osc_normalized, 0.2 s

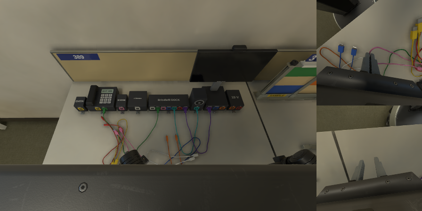R 197 -530 75, 0 0 -100, -17 99 0, 30. L 207 74 80, 6 -7 -100, 69 72 -1, 2. Base. Head 0 60. Camera 117 0 829, 50 0 -87, 0 -100 0

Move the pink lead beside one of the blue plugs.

[0.000, 0.000, 0.000, 0.000, 0.000, 0.000, 0.46, -0.099, -0.028, -0.167, 0.083, 0.060, 0.002, 1.00, 0.000, 0.000, 0.000, 0.000, 0.000]
